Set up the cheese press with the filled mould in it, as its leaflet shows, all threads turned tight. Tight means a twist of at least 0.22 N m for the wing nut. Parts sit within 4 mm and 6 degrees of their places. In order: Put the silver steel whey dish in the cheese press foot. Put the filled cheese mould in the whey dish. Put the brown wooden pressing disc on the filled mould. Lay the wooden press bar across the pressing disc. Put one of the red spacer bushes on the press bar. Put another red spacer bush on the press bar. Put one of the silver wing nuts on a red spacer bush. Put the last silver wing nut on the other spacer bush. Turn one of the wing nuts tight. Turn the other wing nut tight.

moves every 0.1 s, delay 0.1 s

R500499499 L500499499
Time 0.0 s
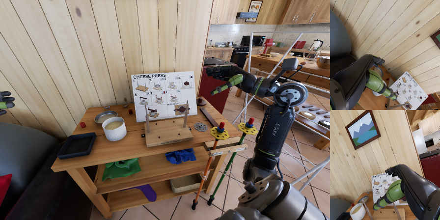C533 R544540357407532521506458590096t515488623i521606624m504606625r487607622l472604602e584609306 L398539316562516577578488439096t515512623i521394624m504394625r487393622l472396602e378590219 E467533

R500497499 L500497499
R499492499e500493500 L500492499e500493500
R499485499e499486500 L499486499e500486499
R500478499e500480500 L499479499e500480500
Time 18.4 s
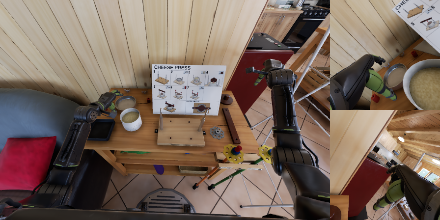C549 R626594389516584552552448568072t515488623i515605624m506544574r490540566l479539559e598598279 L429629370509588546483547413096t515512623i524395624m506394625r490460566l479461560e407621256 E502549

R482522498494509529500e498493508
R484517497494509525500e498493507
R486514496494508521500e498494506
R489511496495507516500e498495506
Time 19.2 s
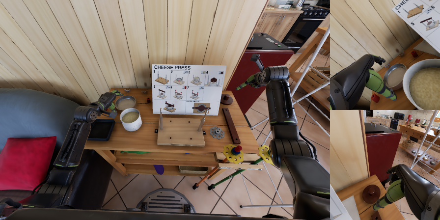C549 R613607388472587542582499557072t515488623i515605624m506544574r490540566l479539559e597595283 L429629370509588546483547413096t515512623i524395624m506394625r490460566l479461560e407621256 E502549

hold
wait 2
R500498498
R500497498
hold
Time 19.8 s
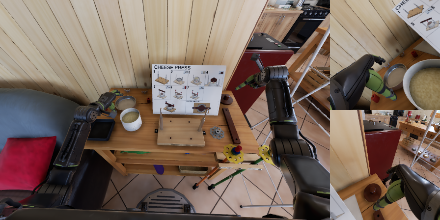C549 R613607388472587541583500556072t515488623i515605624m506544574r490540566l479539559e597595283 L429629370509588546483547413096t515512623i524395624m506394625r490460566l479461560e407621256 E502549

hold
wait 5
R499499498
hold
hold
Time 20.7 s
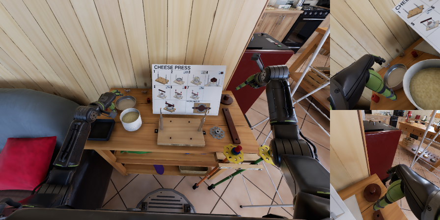C549 R613607387472587541583500556072t515488623i515605624m506544574r490540566l479539559e597595283 L429629370509588546483547413096t515512623i524395624m506394625r490460566l479461560e407621256 E502549

R500498499
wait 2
R500500500t500501501i500498501 L500501499t500499500i500501500m500501500
R501509506t500512502i500483502 L500511498t500488501i500515501m500512500
R501520512t500512501 L499520498
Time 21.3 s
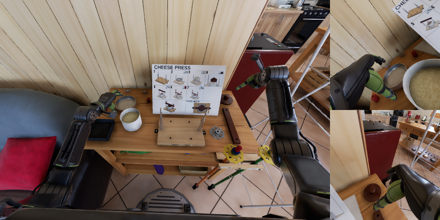C549 R613608389472587542583500556068t515490624i515601625m506544574r490540566l479539559e596595284 L429631369509588546483547413096t515509624i524399625m506397625r490460566l479461560e407621256 E502549

R500533513t500513501i500487500 L499516499t500486501i500513500m500512500
R498540509t500508500i500491499 Lt500488500i500511500m500512500
R498537504i500489500 Lt500487500i500512500m500512500
R499527502t500503498i500495500 Lt500487500i500512500m500512500
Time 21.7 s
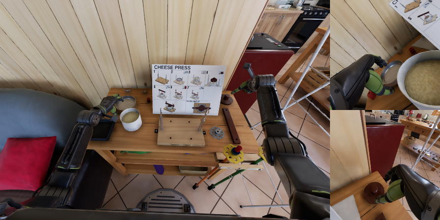C549 R613624393472587541583500556045t515504625i515583625m506544574r490540566l479539559e592597284 L429635369509588546483547413062t515492624i524417625m506414625r490460566l479461560e408622254 E502549

R499513500t500508499i500495500 Lt500488500i500512500m500512500
R499503499t500511500i500497500 Lt500490500i500512500m500512500
Rt500504500i500494500 Lt500491500i500512500m500512500
Rt501521497i502476495m500500498r500501498l500500498 Lt500491500i500505500m501512500
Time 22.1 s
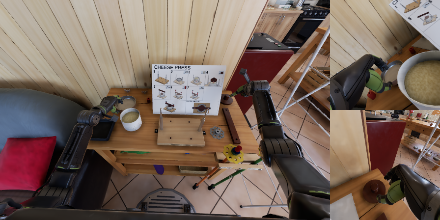C549 R613628394472587542583500556033t515513624i515577625m506544574r490540566l479539559e591598285 L429635369509588546483547413034t515479624i524432626m506428625r490460566l479461560e408622254 E502549

Rt500503500i500501500m500499500r500501500l500499500 Lt500490500i500506500m501505500
R500498499500499500500t500501500i500506500m500500501r500500501 Lt500496500m500506500
Ri499513502m500500501l500500501 Lt500496500
R500499499500500500500 Lt501492498i499505499m499505499r500500499
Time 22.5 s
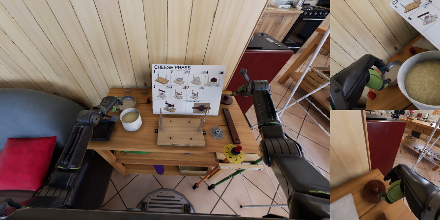C549 R613628394472587541583500556028t515517624i515576625m506543574r490540566l478539559e592598285 L429635369509588546483547413019t515471625i524437626m506437626r490460566l479461560e408622254 E502549

L500500499t500498500i500501500m500501500r500499500
L499502500t500499500i500499500
L498504501
L498506501i500499500
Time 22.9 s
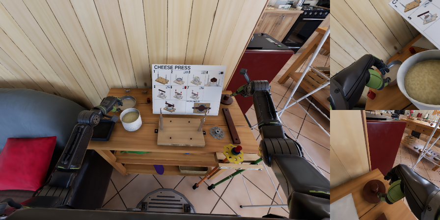C549 R613628394472587541583500556029t515516624i515577625m506543574r490540566l478539559e591598285 L429636370509588546483547413015t516468624i524438625m506438626r490459566l479461560e408622254 E502549

L498508501
L497508501r500501500
L497508501
L498509501
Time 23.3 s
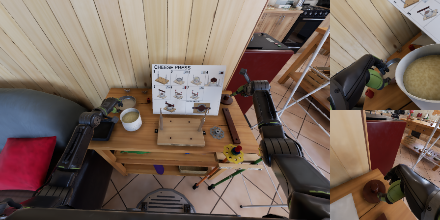C549 R613628394472587541583500556029t515516624i515577625m506543574r490540566l478539559e591598285 L428640371509588546483547413015t515468624i524438625m506438626r490460566l479461560e408622254 E502549

L499511501
L499513500
L499512500
L499510499
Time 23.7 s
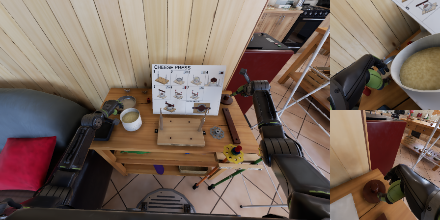C549 R613628394472587541583500556029t515516624i515577625m506543574r490540566l478539559e591598285 L427646371509588546483547413015t515468624i524438625m506438626r490460566l479461560e408622254 E502549

L500507499
hold
hold
hold
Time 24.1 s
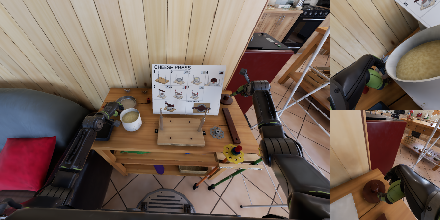C549 R613628394472587541583500556029t515516624i515577625m506543574r490540566l478539559e592598285 L427648371509588546483547413016t515468624i524438625m506438626r490460566l479461559e408622254 E502549

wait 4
Lt500495500i500505500m500506500
L501499499
L501500499i500505500m500506500
L500501499t499496500i500506500m500500499
Lt499496500i500506500
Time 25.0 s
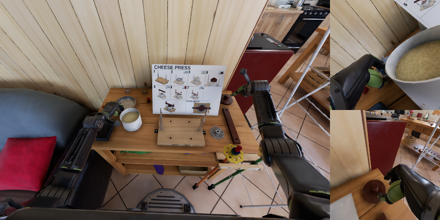C549 R613628394472587541583500556029t515516624i515577625m506543574r490540566l478539559e591598285 L428648371509588546483547413006t516464624i524443626m506443626r490460566l479461560e408622254 E502549

L499500499t500496500i500506500
L500500499t500497500i500500499
L500501499t502480492i497511495m499510496r500499498l500500499
Lt506462478i494521489m499519490r500500497l500500497
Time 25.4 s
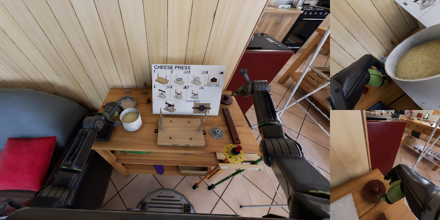C549 R613628394472587541583500556029t515516624i515577625m506543574r490540566l478539559e592598285 L428648371509588546483547413002t515461625i524445626m506442625r490460566l479461559e408622254 E502549

L500499499t509453463i492529483m498525484r500500497
L500495499501500500500t509455465i492529483r500500497
L500490499t509456466i492529483r500500497l501499498
L500484498502500500500t509457468r500500497l501499498
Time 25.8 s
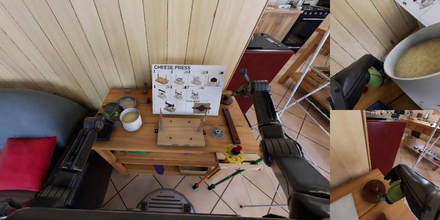C549 R613628394472587541583500556029t515516624i515577625m506543574r490540566l478539559e592598285 L428648371509588546483547413000t515456622i524446625m506444624r490460562l479460557e409622254 E502549

R500498498 L500478497502501500500r500500497l501499498
L502466492r500500497l500500498
L504455489501502499500e494497500
L509452487501503500500r500499498l500500498
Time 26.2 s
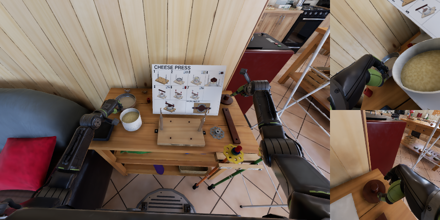C549 R613628393472587541583500556029t515516624i515577625m506543574r490540566l478539559e592598284 L429637369509588547482548414000t515456622i524446625m506444624r490460559l479460554e406621253 E502549

L515453487501503500500
L520454488500503500500
L524456489500503500500i492529483m498524484r499499499l500499499
L528459489
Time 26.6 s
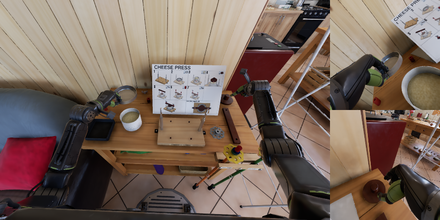C549 R613628393472587541583500556029t515516624i515577625m506543574r490540566l478539559e592598285 L435617364511588547479548415000t515456622i524446625m506444624r490459558l479459552e406619257 E502549

L531462489500502499500
L534463489500503499500t508457468r500499499l500499499
L536466488501503500500
L538469488501503500500
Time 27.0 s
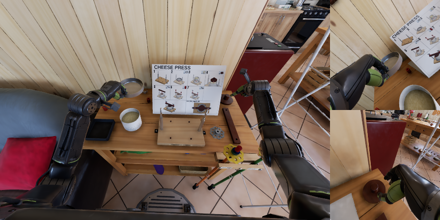C549 R613628393472587541583500556029t515516624i515577625m506543574r490540566l478539559e592598285 L449601360513588546476548416000t515456622i524447625m506444624r490458556l478458551e410618267 E502549

L541472487
L542476487500502500500
L544480486500503500500
L545485485500503500500
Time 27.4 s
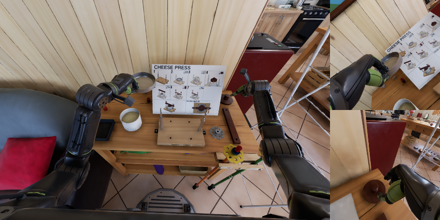C549 R613628393472587541583500556029t515516624i515577625m506543574r490540566l478539559e591598284 L467590355514588546473548417000t515456622i524447625m506444624r490458556l478458551e421616278 E502549

L545490483500503499500
L545497481501503499500e524500508
L544504479501503500500e514499505
L540512478500503500500e504498503
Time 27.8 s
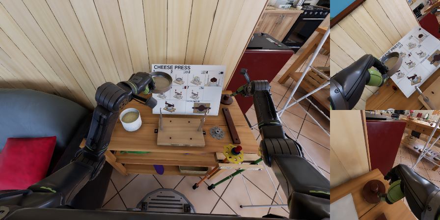C549 R613628393472587541583500556029t515516624i515577625m506543574r490540566l478539559e591598284 L487588347516587546470549418000t515456622i524447625m506444624r490458556l478458551e431616282 E502549

L536519477500503499500e498499500
L531527477500503499500e497504494
L527533476e501512485
L522536477500502500500e502516476
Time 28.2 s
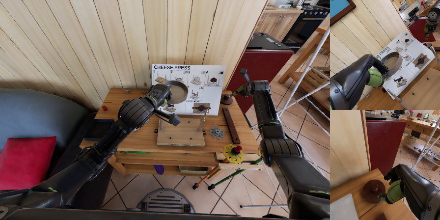C549 R613628393472587541583500556029t515516624i515577625m506543574r490540566l478539559e591598284 L503597338518587545467548419000t515456622i524447625m506444624r490458556l478458551e431618280 E502549

L518538477500502499500e500517472
L514541478501502499500e499519465
L510543478501502500500t508458469m498525483r500499500e497518462
L507543478500502500500e493513465
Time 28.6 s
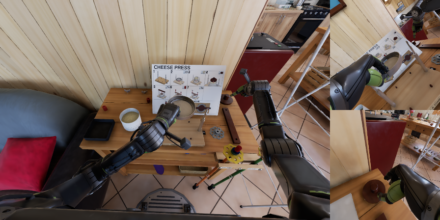C549 R613628393472587541583500556029t515516624i515577625m506543574r490540566l478539559e591598285 L511615328520587545465549420000t515456622i524447625m506444624r490458556l478458551e430626265 E502549

L505542479e490508469
L504536484
L503524488501501499500
L501512493
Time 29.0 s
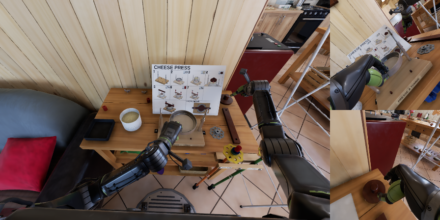C549 R613628394472587541583500556029t515516624i515577625m506543574r490540566l478539559e591598285 L514632321520587544464549421000t515456622i524447625m506444624r490457556l478458551e427629254 E502549

L499503497
L499499499500500500500
hold
L499498499
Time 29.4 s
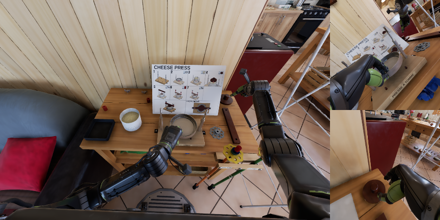C549 R613628394472587541583500556029t515516624i515577625m506543574r490540566l478539559e591598285 L514634320521587544463549421000t515456622i524447625m506444624r490457556l478458551e427629253 E502549

L497500500500500500500
L495503500499500500500
L493506501498500500500
L493508500498500500500
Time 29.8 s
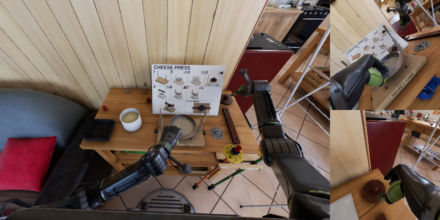C549 R613628394472587541583500556029t515516624i515577625m506543574r490540566l478539559e591598285 L513636320520588543463547420000t515456622i524447625m506444624r490457556l478458551e425629253 E502549

L494508500499500500500
L495508500
L497508500500500500500t508458470i492530482
L498507499
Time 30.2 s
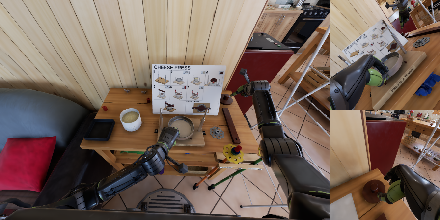C549 R613628394472587541583500556029t515516624i515577625m506543574r490540566l478539559e591598285 L511640320520589541463545419000t515456622i524447625m506445624r490457556l478458551e423628252 E502549

L499505499
L499503499
hold
hold
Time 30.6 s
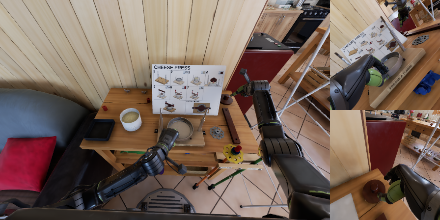C549 R613628394472587541583500556029t515516624i515577625m506543574r490540566l478539559e591598285 L510643320520589541463545419000t515456622i524447625m506445624r490457556l478458551e423629251 E502549

L499499499
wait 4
L499500499
hold
hold
Lt504477488i496516492m499514492
L498499499500500500500t500501500i500501500m500501500
Lt500502500i500498500m500498500
L499499499t500503500i500496500m499496500
